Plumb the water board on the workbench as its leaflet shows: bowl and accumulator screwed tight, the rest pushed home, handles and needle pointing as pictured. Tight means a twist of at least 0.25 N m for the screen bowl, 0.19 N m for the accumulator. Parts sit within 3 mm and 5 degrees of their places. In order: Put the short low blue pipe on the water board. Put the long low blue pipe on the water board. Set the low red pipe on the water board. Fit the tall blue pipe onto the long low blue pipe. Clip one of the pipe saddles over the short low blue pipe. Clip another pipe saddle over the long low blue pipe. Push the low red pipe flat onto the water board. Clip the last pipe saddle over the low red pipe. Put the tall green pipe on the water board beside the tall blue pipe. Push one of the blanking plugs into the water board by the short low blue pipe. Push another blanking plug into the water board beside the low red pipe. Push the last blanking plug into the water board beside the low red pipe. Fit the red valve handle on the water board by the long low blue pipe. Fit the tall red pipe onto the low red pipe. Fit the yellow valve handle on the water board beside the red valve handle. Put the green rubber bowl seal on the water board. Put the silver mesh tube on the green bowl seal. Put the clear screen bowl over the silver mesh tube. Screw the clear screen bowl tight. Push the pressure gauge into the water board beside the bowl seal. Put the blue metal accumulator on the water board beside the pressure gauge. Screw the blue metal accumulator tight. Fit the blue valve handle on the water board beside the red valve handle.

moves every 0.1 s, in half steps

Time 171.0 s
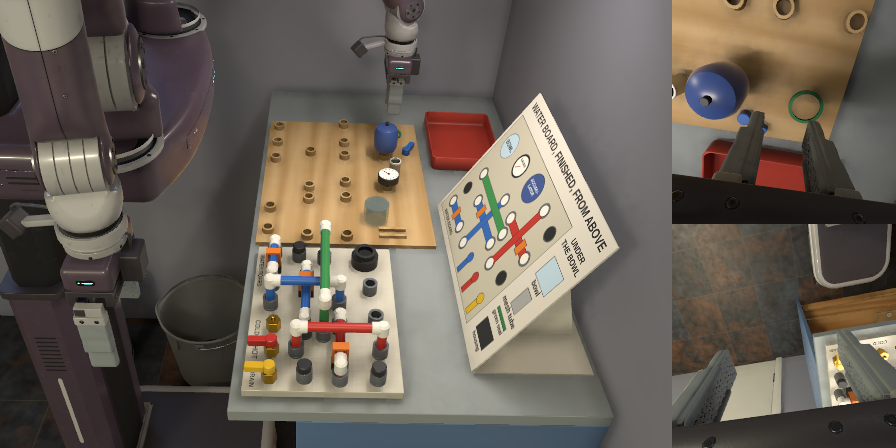C539 R447646382500600500499500600094e446520391 L544683579499600499500501600037e502575557

L510578542502498498500
L506554526
L502532514
L500514506
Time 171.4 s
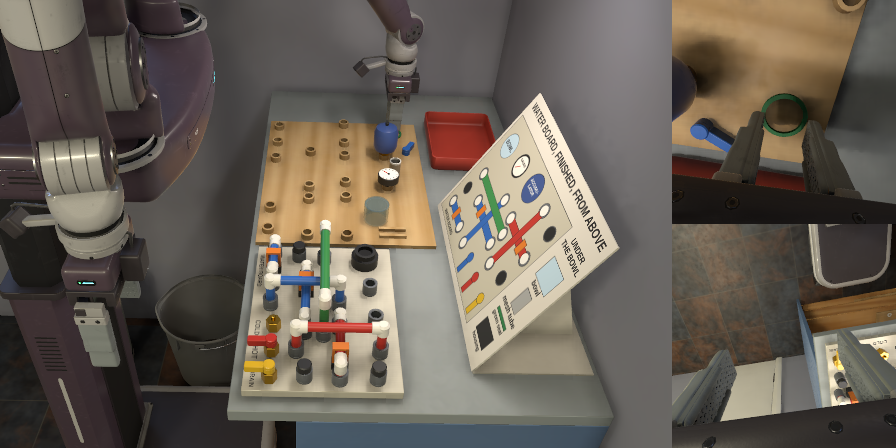C539 R448646382500600500499500600094e446520391 L546695585500600499499501600037e503590561

L498504502
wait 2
L498498500
hold
L496498498
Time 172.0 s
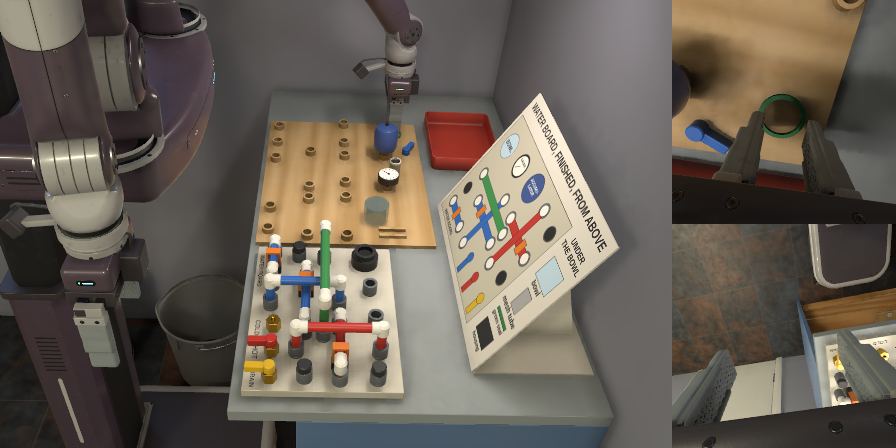C539 R448646382500600500499500600094e446520391 L546696586500600500499500600037e503590561

hold
hold
L498498500500500500531
L498502498
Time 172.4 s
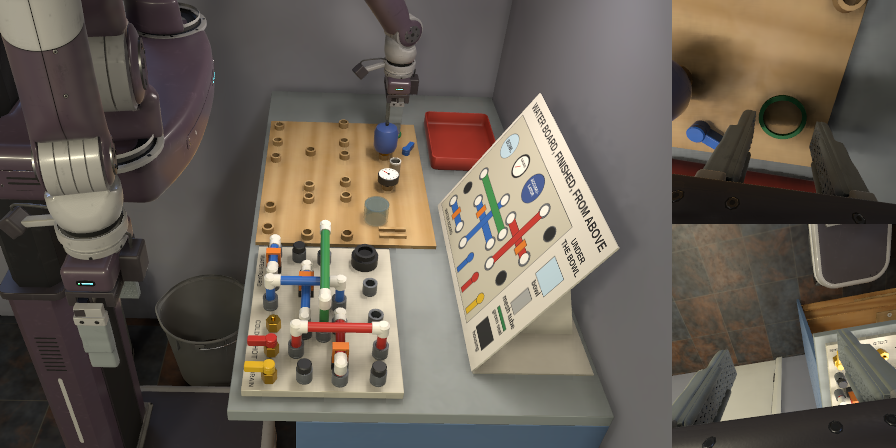C539 R448646382500600500499500600094e446520391 L546696586500600500499500600066e503590561

L498508498
L496516498
L496520500
L498518500
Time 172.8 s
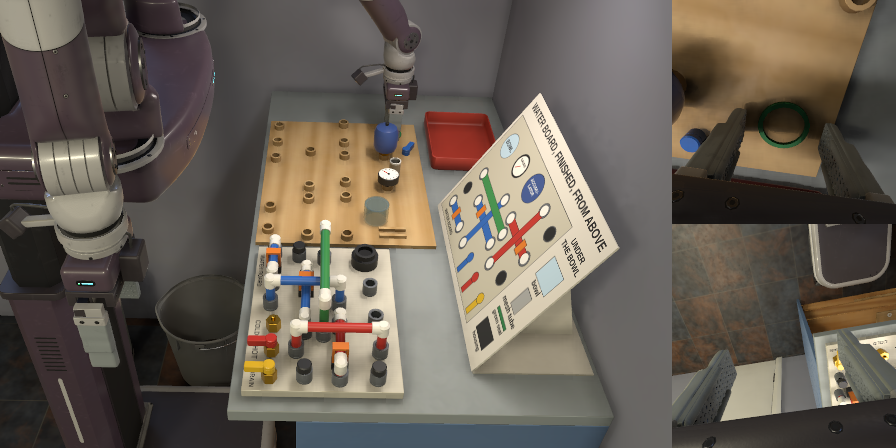C539 R448646382500600500499500600094e446520391 L545700585500600500499500600068e503593561

L500512500
L498508500
L498502500
hold
hold
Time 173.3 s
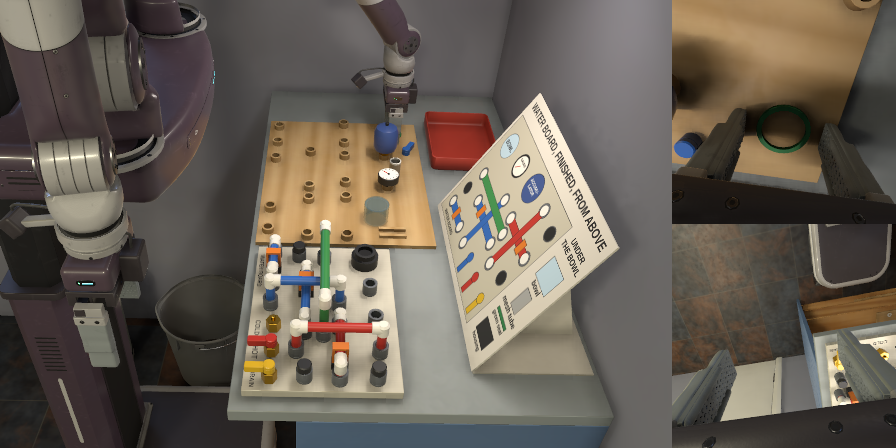C539 R448646382500600500499500600094e446520391 L545702585500600500499500600068e503595561

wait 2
L498498500500500500460
L498498500500500500460
L498498500500500500460
L498498500500500500490
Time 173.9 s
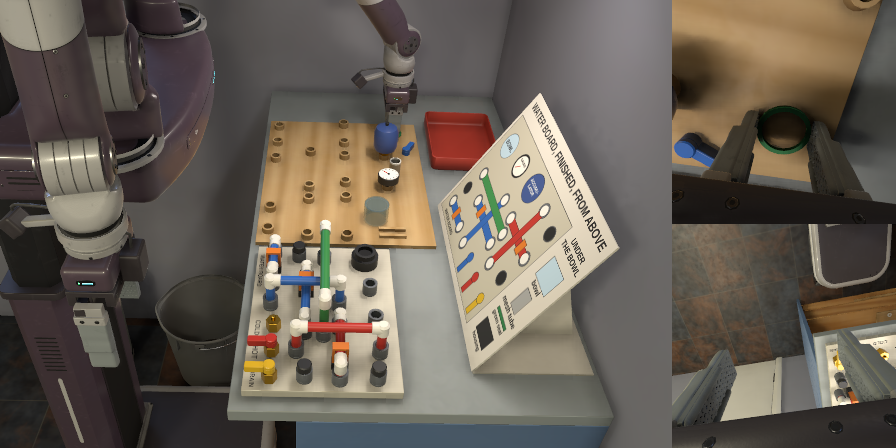C539 R448646382500600500499500600094e446520391 L545702585500600500499500600047e503595561

L500486500500500500490
L500462500500500500490
L498434492
L494410478
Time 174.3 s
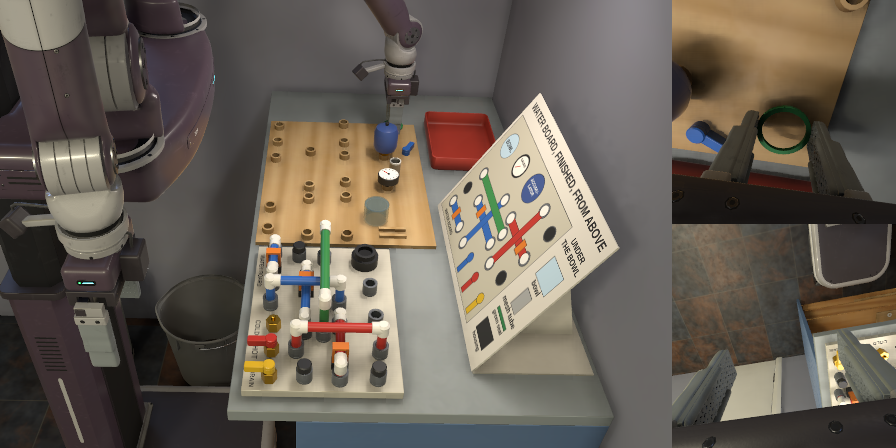C539 R448646382500600500499500600094e446520391 L546695585500600500499500600047e503588561

L490396458
L485396436
L481420412498502502500e485414446
L477458388
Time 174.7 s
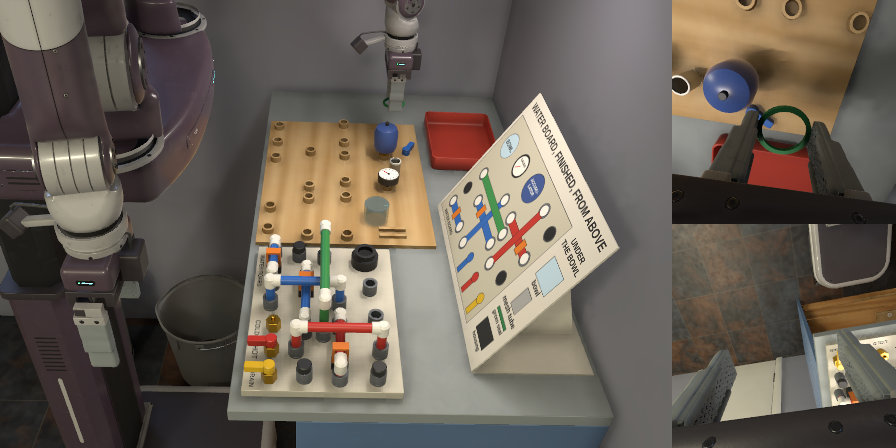C539 R448646382500600500499500600094e446520391 L544676575501600501499499600047e501566552

L475486374
L475496370
L475504370
L473514370498502500500
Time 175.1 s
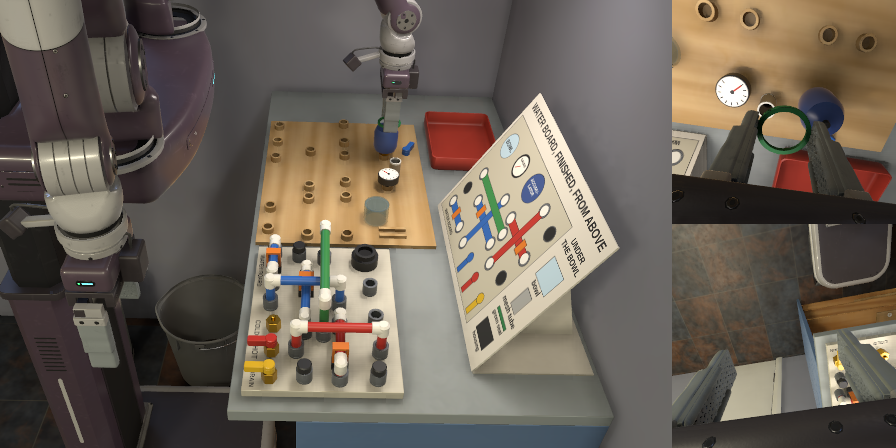C539 R448646382500600500499500600094e446520391 L539674545500600501500499600047e500559537

L473520372
L473524374
L475526372
L475526372
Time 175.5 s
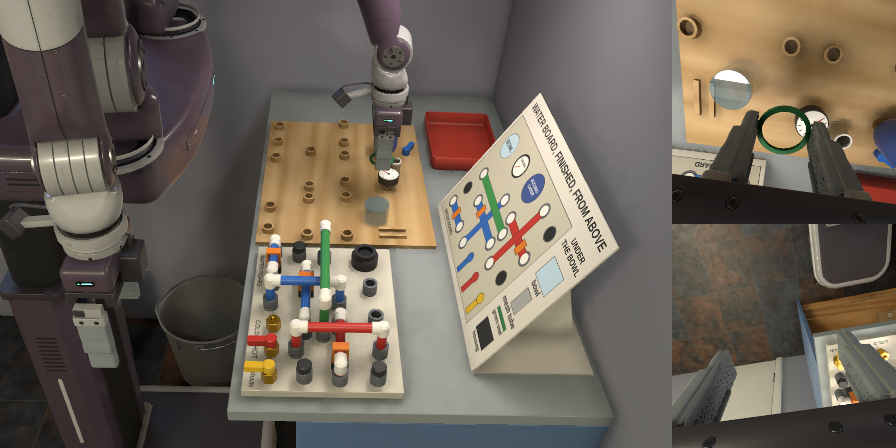C539 R447646381500600500499500600094e446520391 L534679518500600501501499600047e501561519

L473526374498502500500
L473526376
L475528376
L477528380
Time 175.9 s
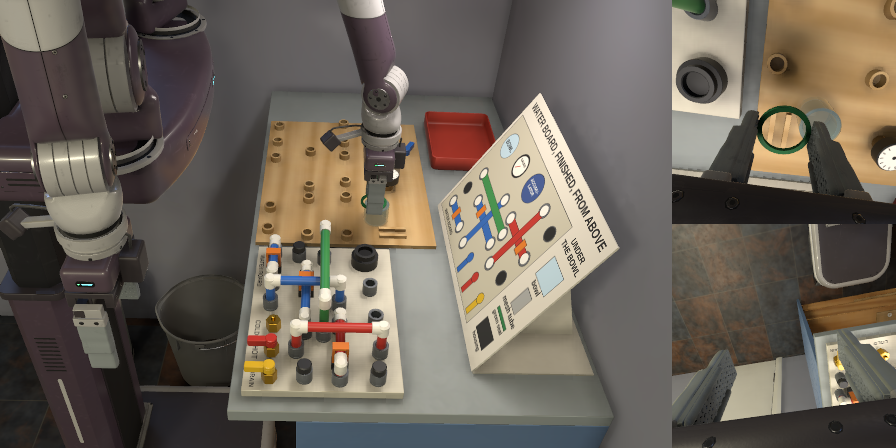C539 R447646381500600500499500600094e446520391 L530684491500600501501499600047e499566501

L479526396
L481524418
L489518442
L492512466
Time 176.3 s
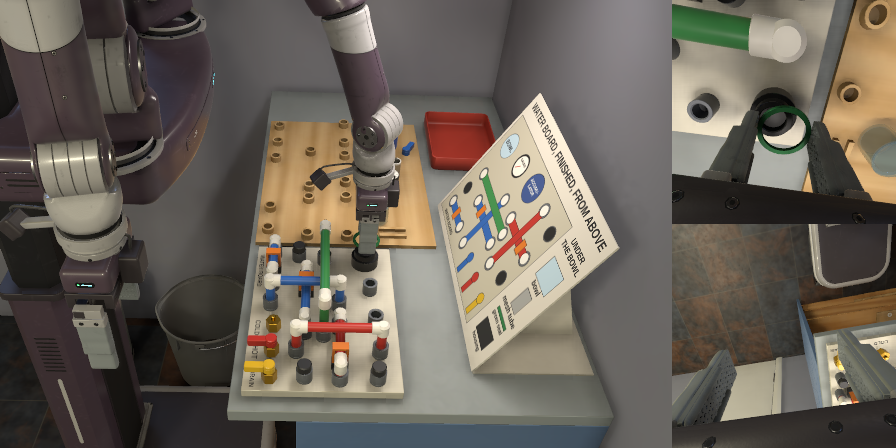C539 R447646381500600500499500600094e446520391 L526690472500600501502499600047e497572489

L494506486
hold
hold
L500498500
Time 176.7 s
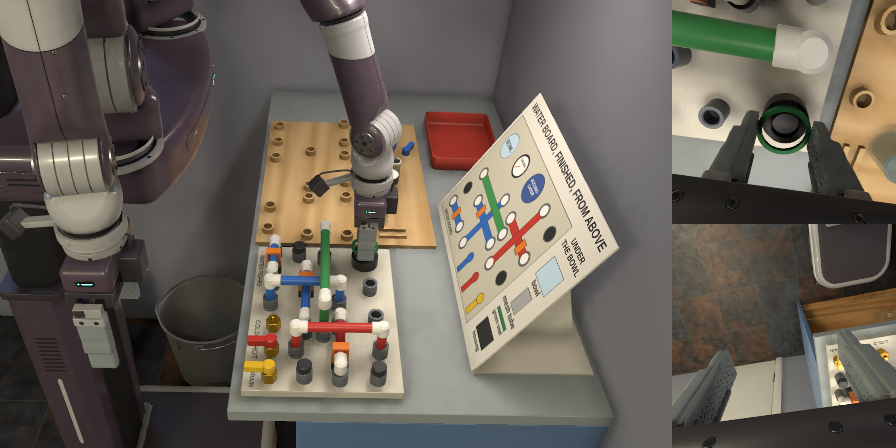C539 R447646381500600500499500600094e446520391 L526690470500600500502500600047e496573488

hold
L500500502
L500506504
L500508504
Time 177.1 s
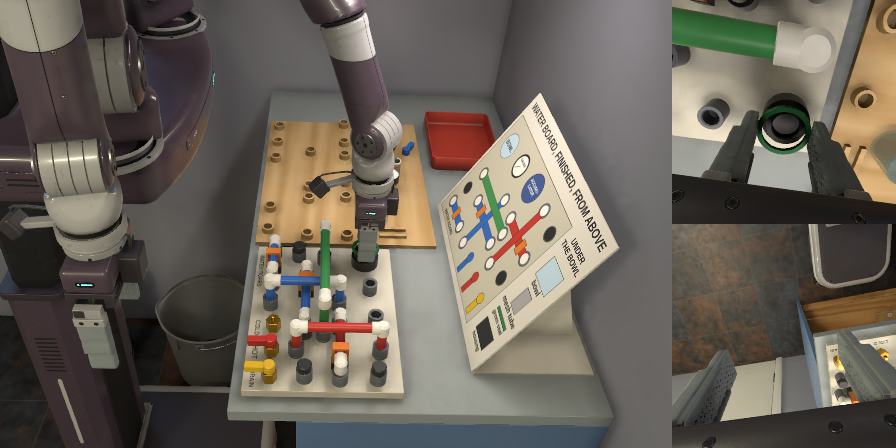C539 R447646381500600500499500600094e446520391 L526691470500600500502500600047e497573488

L500508504
hold
L498502504
hold
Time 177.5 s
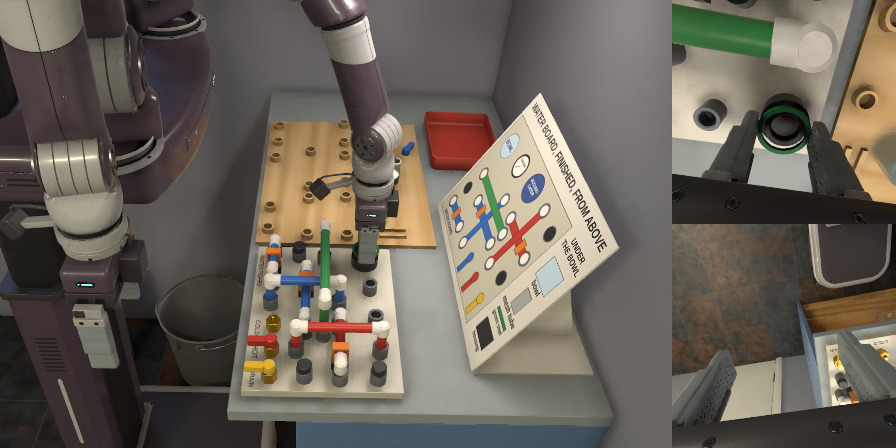C539 R448646381500600500499500600094e446520391 L526692471500600500502500600047e497575488

L496500502
hold
L498500500
hold
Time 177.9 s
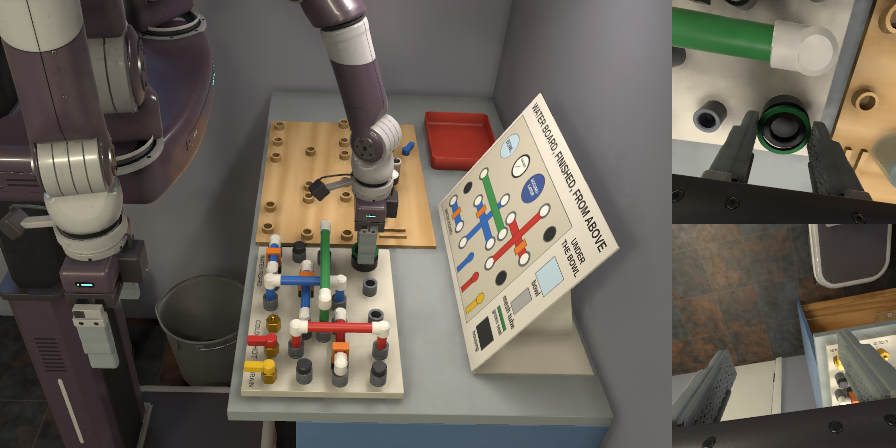C539 R447646381500600500499500600094e446520391 L526693471500600500501500600047e497575488

L500500500500502500500
hold
L502500502
hold
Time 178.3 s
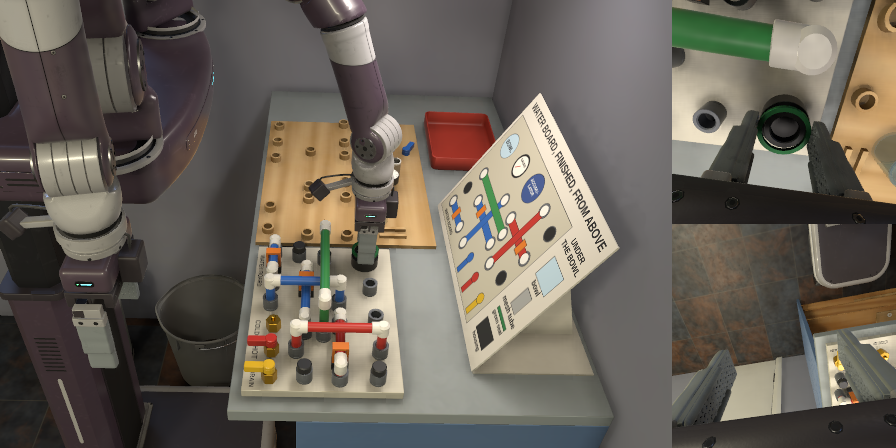C539 R447646381500600500499500600094e446520391 L526693471500600500502500600047e497575488

L500502502
hold
L498500502
L498500502
L498504502
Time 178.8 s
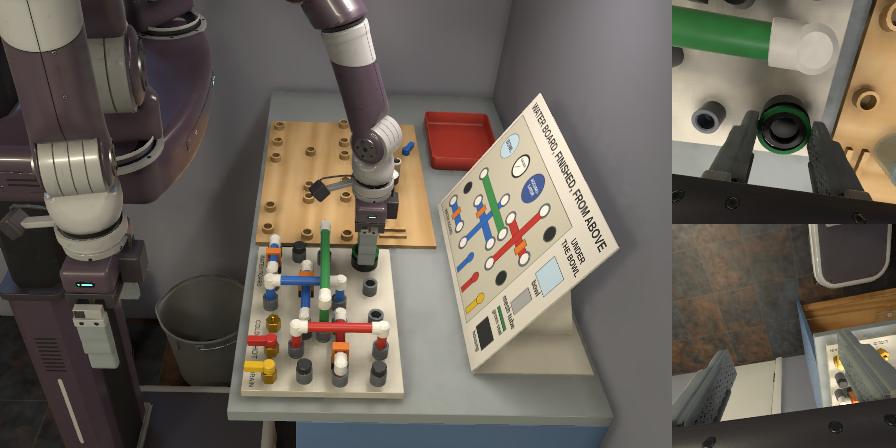C539 R447646381500600500499500600094e446520391 L526693471500600500502500600047e497575488

L498508502
hold
L500502502
hold
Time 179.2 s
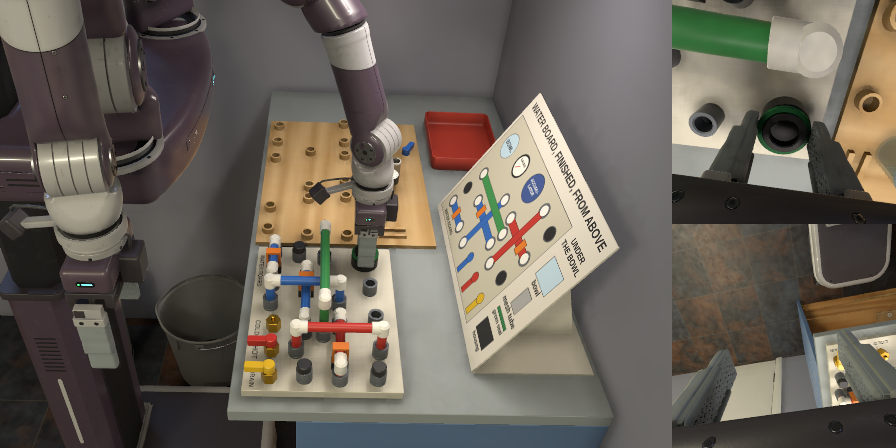C539 R448646381500600500499500600094e446520391 L526694471500600500502500600047e497577488

hold
hold
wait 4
L498498502500500500514
L498498502500500500511
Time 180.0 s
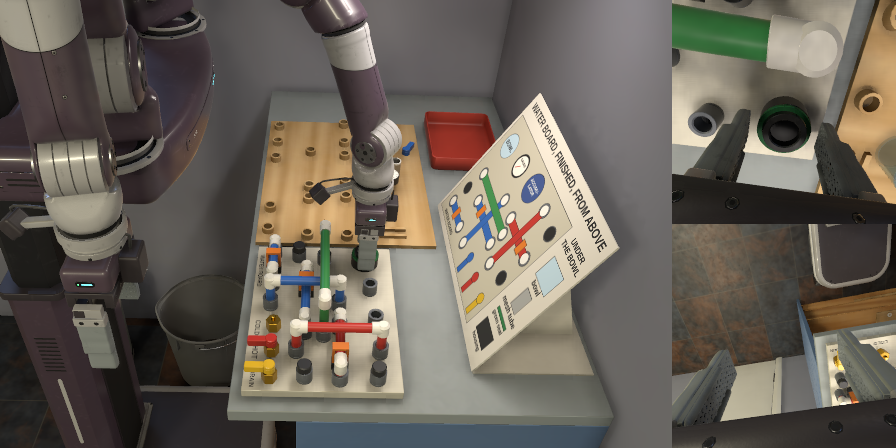C539 R447646381500600500499500600094e446520391 L526695471500600500502500600061e497577488

hold
hold
L498492502
L500470502
L502450514500494500500
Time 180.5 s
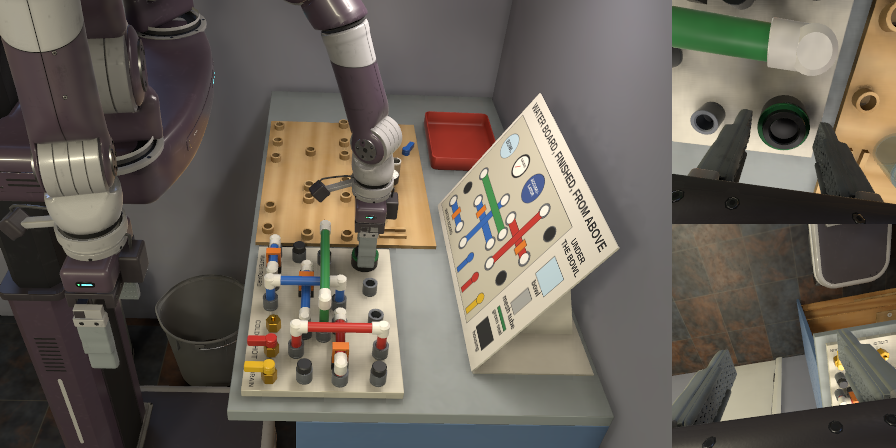C539 R448646381500600500499500600094e446520391 L526692471500600500502500600058e497574488

L509450546500480500500
L519462580500466500500
L527478610500454500500
L531490626500448500500
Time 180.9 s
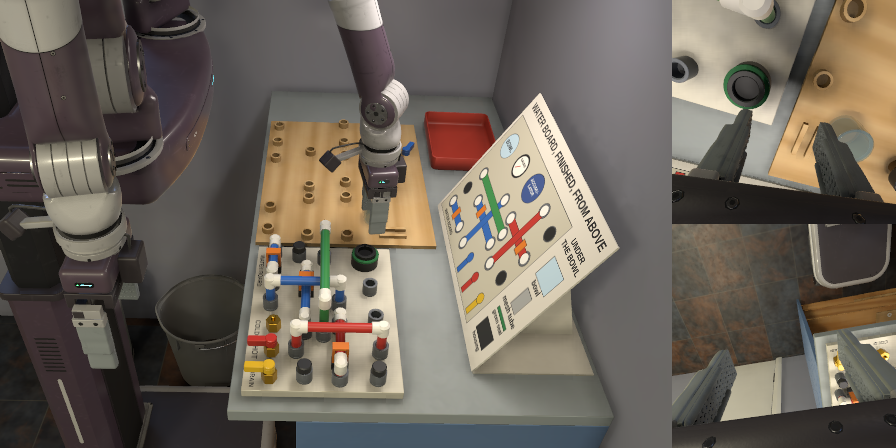C539 R447646381500600500499500600094e446520391 L530684486500600500480500598058e499566499

L533496632502444500500
L531496632502444500500
L531496632502444500500
L531496630502444500500
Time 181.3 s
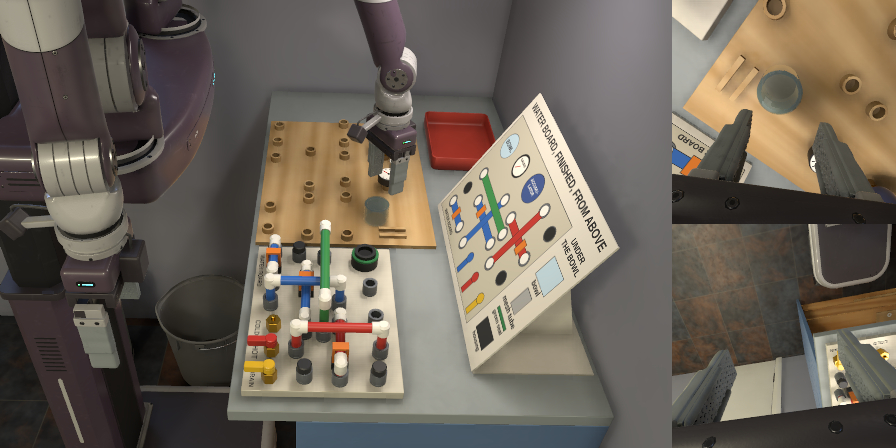C539 R448646381500600500499500600094e446520391 L537683513500600499443501582058e503565517

L531496628502446500500
L527496618502450500500
L523496598502460500500
L517496572504470500500
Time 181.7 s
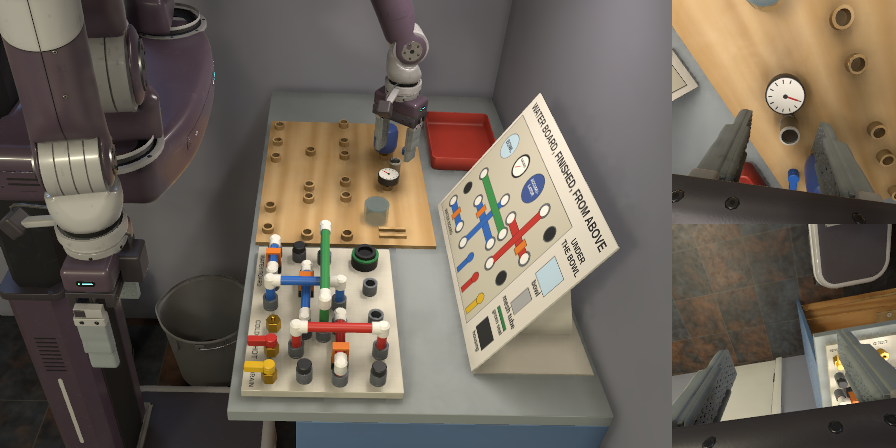C539 R448646382500600500499500600094e446520391 L543682538500600499418500557058e505567533

L510498544504480500500
L504498524502490498500
hold
hold
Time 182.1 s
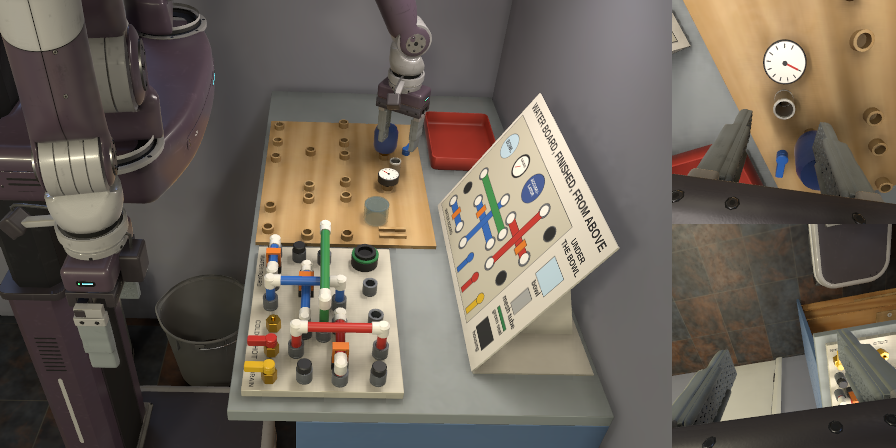C539 R448646382500600500499500600094e446520391 L545682544500600500413500549058e505568536

L498504500500500500487
L496510502
L496532502
L498552500
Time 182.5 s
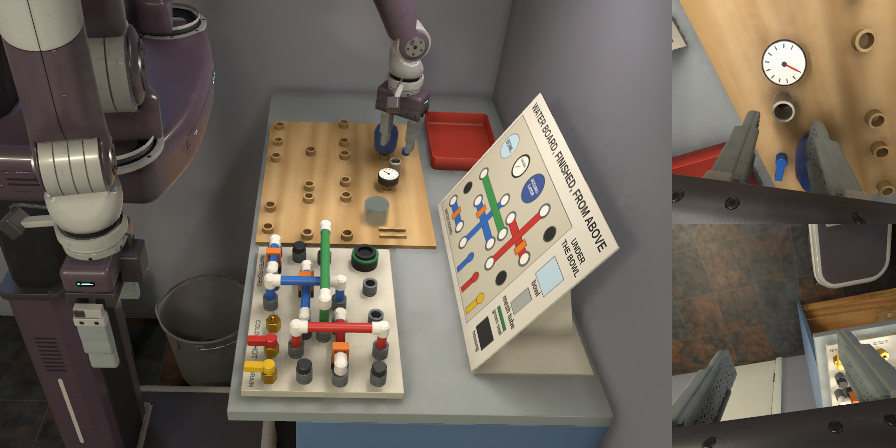C539 R448646382500600500499500600094e446520391 L544684544500600500413500549045e506571537

L498554500
L498542500
L498530500
L498518500
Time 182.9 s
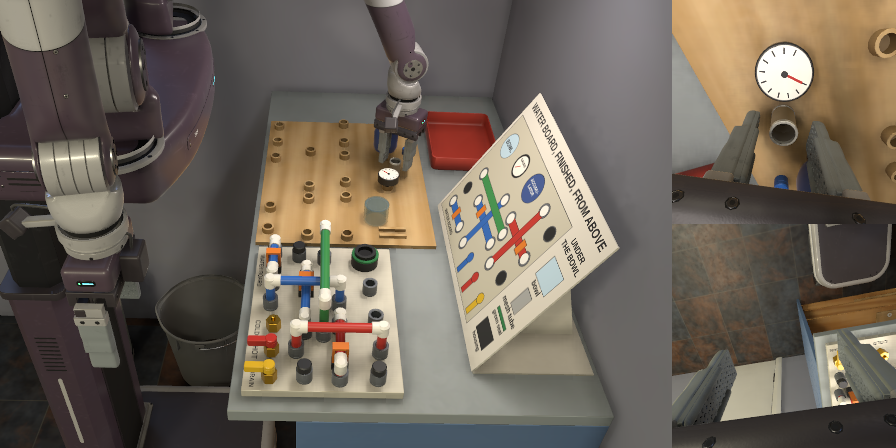C539 R448646382500600500499500600094e446520391 L544695544500600500413500549045e508580537

L498510502
L498504502
hold
L498500500
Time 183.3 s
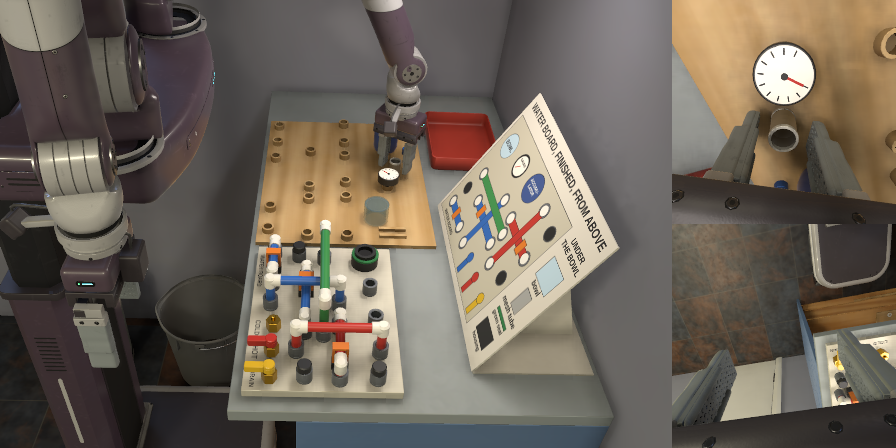C539 R448646382500600500499500600094e446520391 L544697544500600500413500549045e508581537

hold
hold
L498498502500500500460
L498498502500500500460
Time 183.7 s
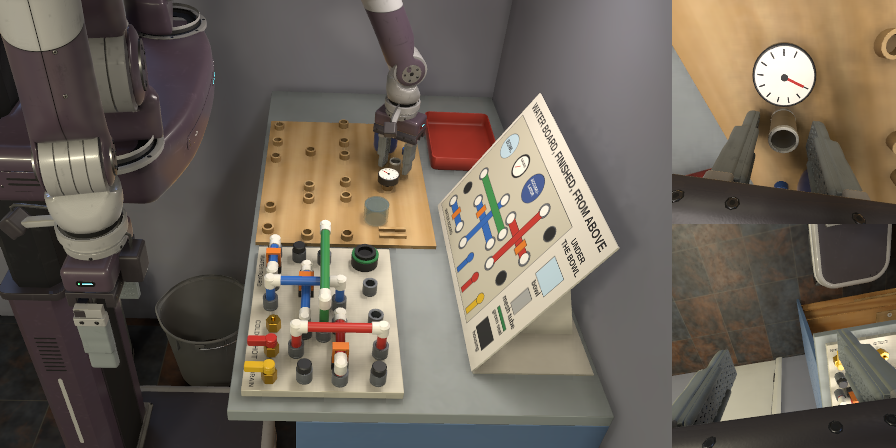C539 R448646382500600500499500600094e446520391 L544697544500600500413500549036e508581537

L498498500500500500464
hold
L498494500
L498472502
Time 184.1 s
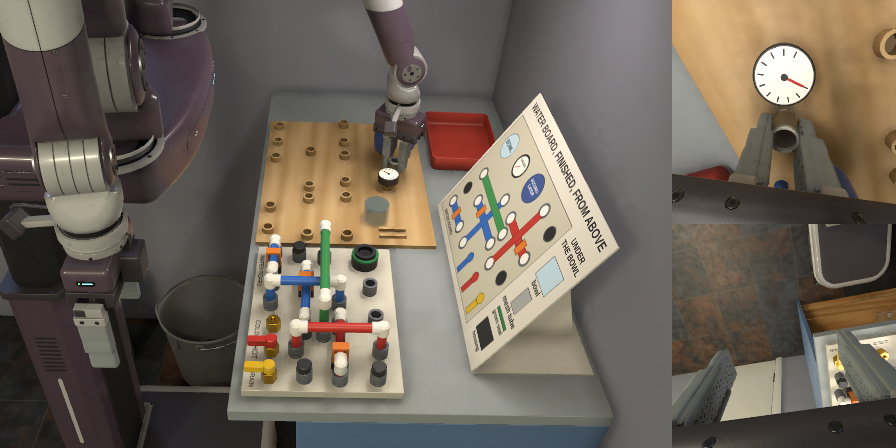C539 R448646382500600500499500600094e446520391 L544697544500600500413500549023e508581537

L496450496
L488436468
L481436432
L473450400
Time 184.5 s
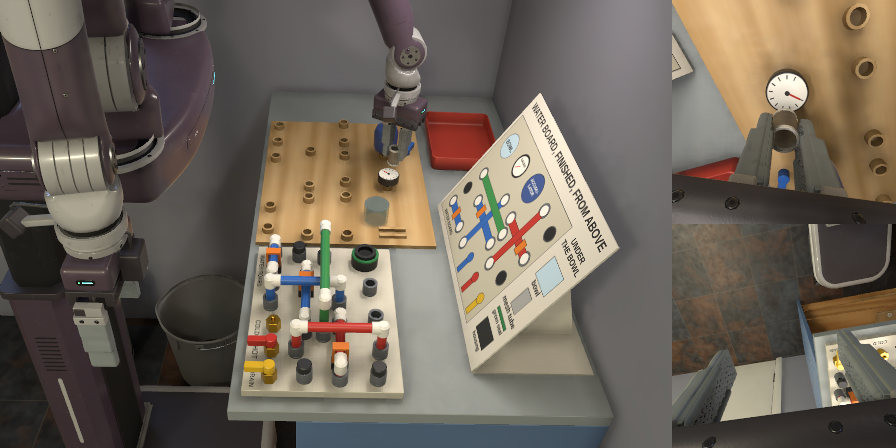C539 R447646382500600500499500600094e446520391 L542684534501600501413500549023e506569532

L465470378500502502500e481464422
L463484368e481478416
L463494366e481488414
L463498368e481494416
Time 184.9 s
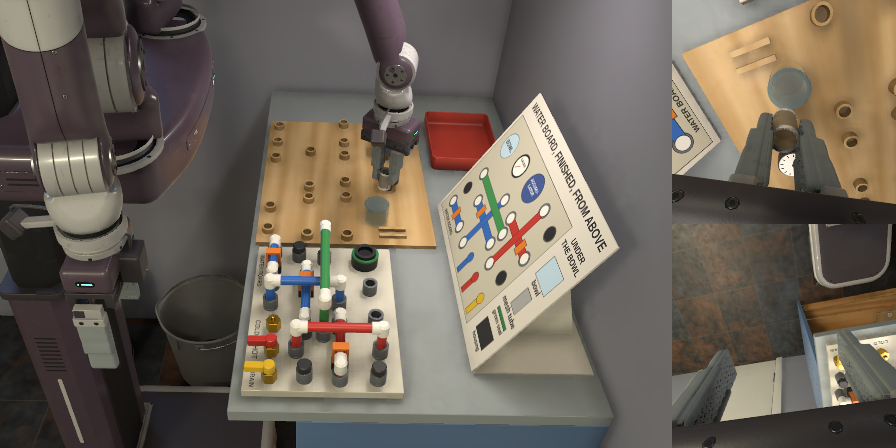C539 R448646381500600500499500600094e446520391 L536681510500600501413500550023e502563514

L461502368498502500500e479500416
L465506372e479508418
L467514380e481518424
Re500500500 L471518402e481524438
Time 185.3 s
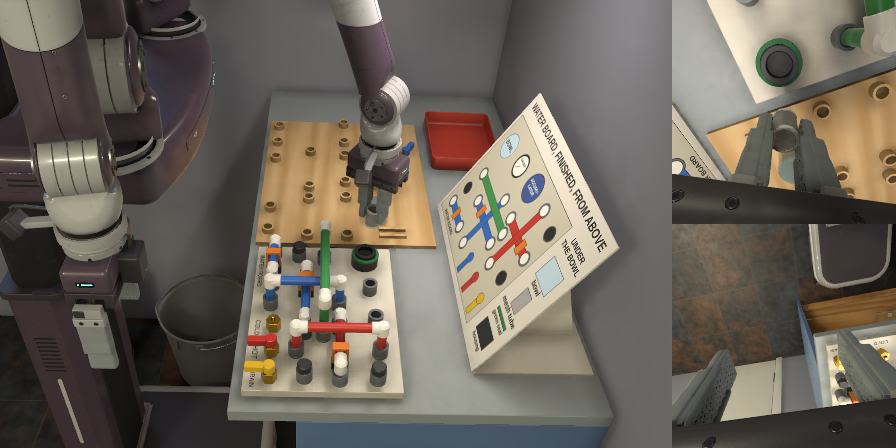C539 R447646381500600500499500600094e446520391 L529682483500600502414499551023e497565497

L477516426496502500500
L485512454
L492508476
L496504490
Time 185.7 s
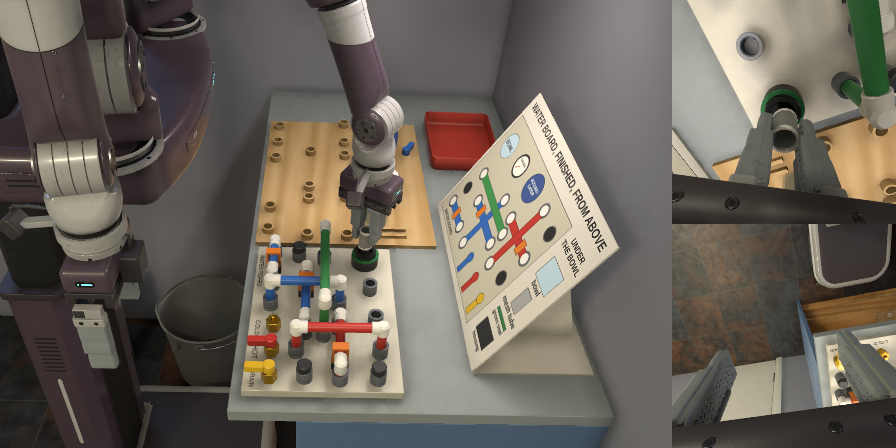C539 R447646381500600500499500600094e446520391 L526685471500600500414500551023e495568490

L498500498500500500500
hold
hold
hold
L500502502
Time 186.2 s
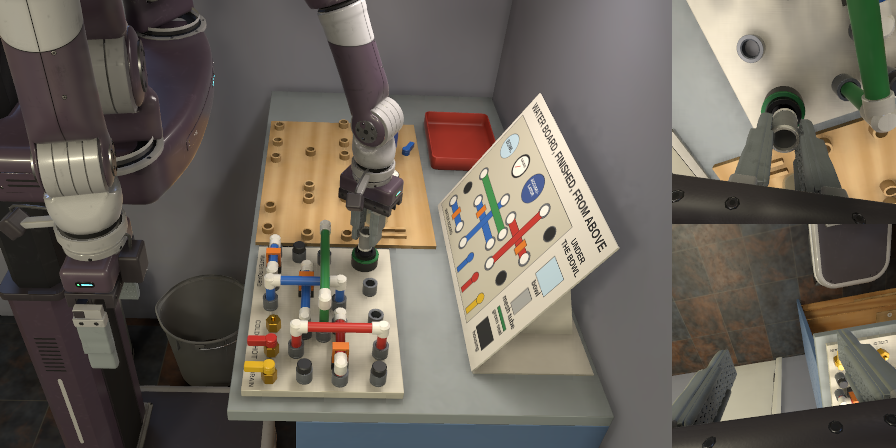C539 R447646381500600500499500600094e446520391 L526685471500600500414500551023e495569489

L500508502
L500510502
L498512502
L498510502
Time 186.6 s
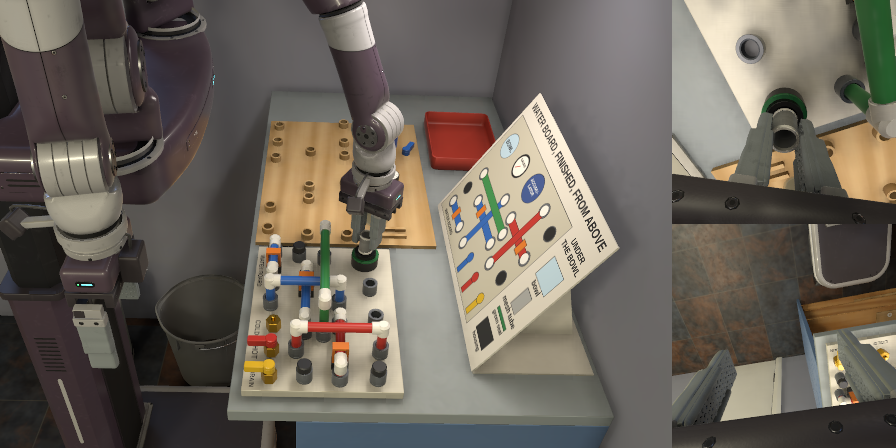C539 R447646381500600500499500600094e446520391 L526688471500600500414500551023e496571489

L498510502
L498510502
L498510502
L500506502
